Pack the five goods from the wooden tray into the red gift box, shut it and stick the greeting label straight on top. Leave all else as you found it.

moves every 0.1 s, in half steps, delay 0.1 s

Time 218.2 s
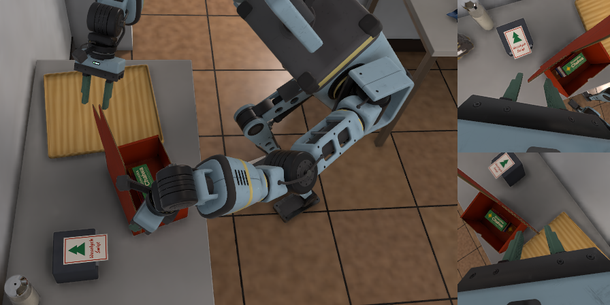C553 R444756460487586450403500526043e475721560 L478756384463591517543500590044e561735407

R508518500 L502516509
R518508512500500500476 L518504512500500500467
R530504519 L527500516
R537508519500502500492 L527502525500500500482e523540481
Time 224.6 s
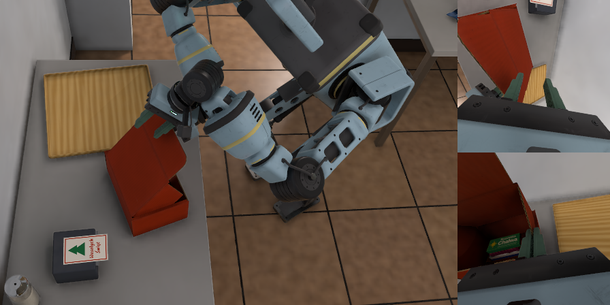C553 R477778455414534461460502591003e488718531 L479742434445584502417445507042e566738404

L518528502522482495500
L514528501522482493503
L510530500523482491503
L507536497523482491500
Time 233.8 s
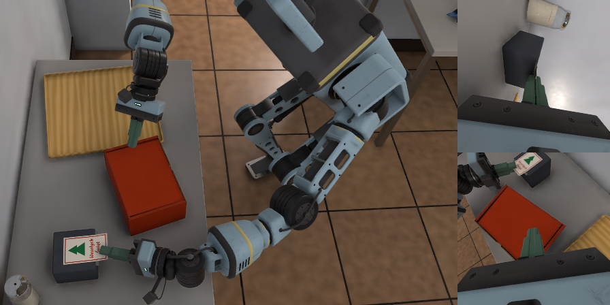C553 R469771443483579441404500527000e477721553 L456789378403511519488401498000e573779410

L516432504
L522422511500498498500e540494470
L528436531500494498500
L534456551501490496500
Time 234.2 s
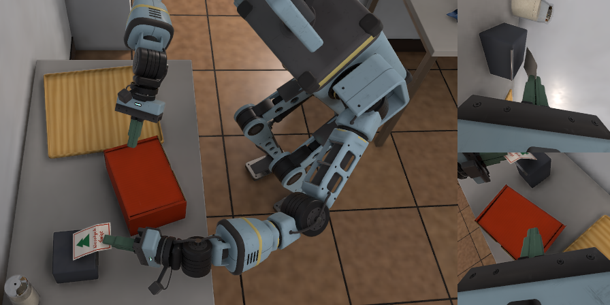C553 R469771443483579441404500527000e477721553 L460774379402512518487401498000e580778404

L535476561501490496500
L534490565503490497500
L533500569503490497500
L535502572503492497500
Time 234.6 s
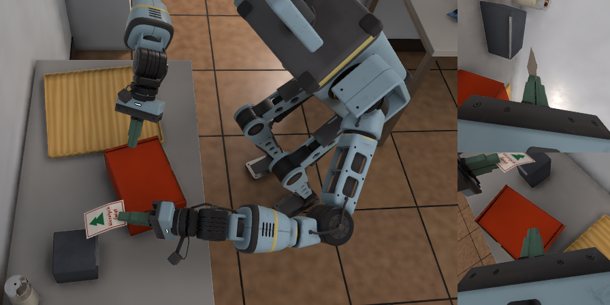C553 R469771443483579441404500527000e477722553 L467770393402515510485401496000e594778397

L535500572502492498500
L537500574500490498500
L540500579501488496500
L541498581501488496500
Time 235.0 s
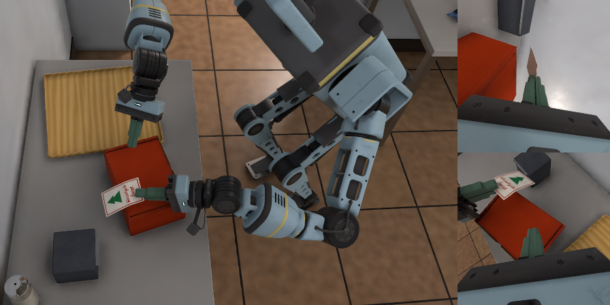C553 R469771443483579441404500527000e477722553 L475770409402517504483402494000e601785400

L543498584500488498500
L538510574500490498500
L530528558502492498500e510544539
L518538537e516532528
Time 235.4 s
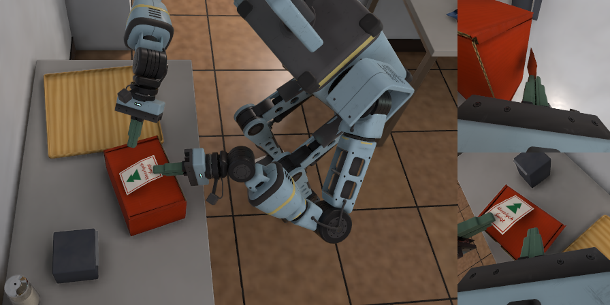C553 R469771443483579441404500527000e477721553 L484771426402519496481402492000e602798410

L507542516e518522520
L501530504e512512511
Le505504503
hold
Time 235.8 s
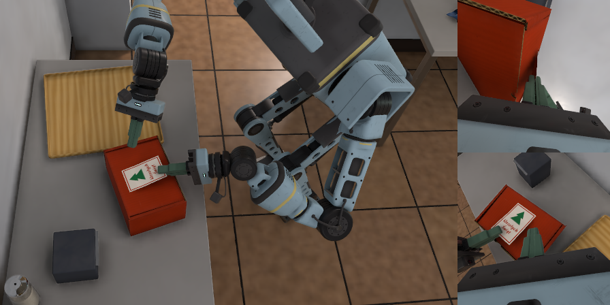C553 R469771443483579441404500527000e477722553 L486779430402520495481402491000e605804415

hold
R499502496
R501506480
R503512458
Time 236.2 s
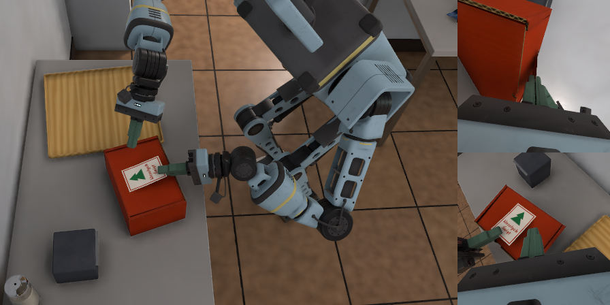C553 R469771442483579441404500528000e477722552 L486779430402520495481402491000e605804415

R506520436
R507524426e529518425
R504532437
R501536459
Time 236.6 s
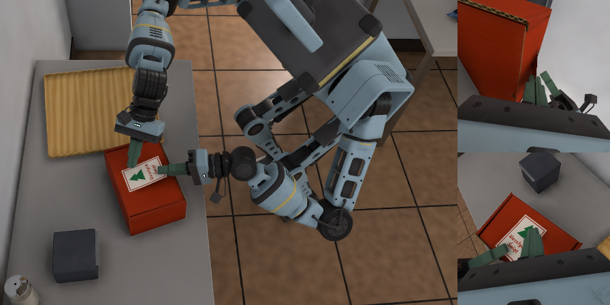C553 R470776428483579441404500527000e481725540 L486779430402520495481402491000e605804415

R500532482
R501526496 L500500500500500500510
R500514500 L500500500500500500509
hold
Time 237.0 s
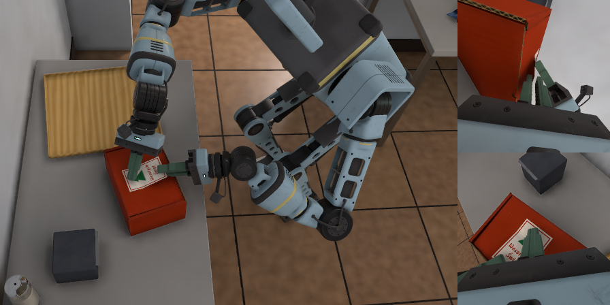C553 R470781425483579441404500527000e483729534 L486779430402520495481402491010e605804415

hold
L502500500
L518498500
L537492498500498500504
